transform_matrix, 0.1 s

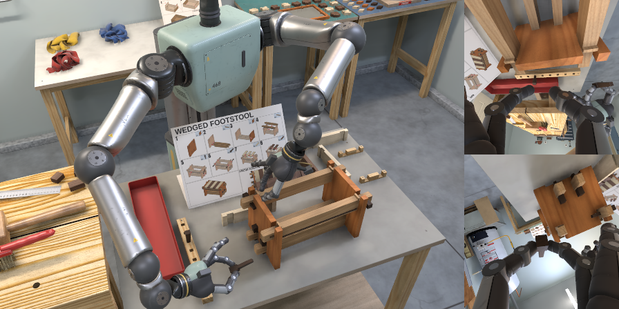R 545 -365 1000, 13 93 -35, -91 25 33, 10, tips 0 -14 144, 23 88 141, 0 14 145, -23 77 146. L 460 -158 1097, -27 -39 -88, 82 -57 0, 21, tips 0 20 145, 23 -102 129, 0 -18 147, -23 -102 129. Base. Camera 1072 -790 1995, -58 49 -65, 66 75 -3
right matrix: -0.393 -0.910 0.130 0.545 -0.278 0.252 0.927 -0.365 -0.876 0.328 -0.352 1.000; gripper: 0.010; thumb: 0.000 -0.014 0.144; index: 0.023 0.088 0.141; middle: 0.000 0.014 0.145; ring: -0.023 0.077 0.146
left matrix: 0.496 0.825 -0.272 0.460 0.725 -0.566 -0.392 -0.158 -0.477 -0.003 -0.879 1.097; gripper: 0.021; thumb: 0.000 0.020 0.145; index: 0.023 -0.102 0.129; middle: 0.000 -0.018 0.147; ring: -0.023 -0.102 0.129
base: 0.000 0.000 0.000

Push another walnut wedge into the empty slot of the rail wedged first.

right matrix: -0.093 -0.990 0.103 0.552 -0.311 0.127 0.942 -0.352 -0.946 0.056 -0.320 1.001; gripper: 0.000; thumb: 0.000 0.013 0.128; middle: 0.000 -0.027 0.118; ring: -0.023 0.076 0.146
left matrix: 0.300 0.901 -0.314 0.461 0.828 -0.409 -0.383 -0.159 -0.474 -0.145 -0.869 1.084; middle: 0.000 -0.019 0.147; ring: -0.023 -0.103 0.130
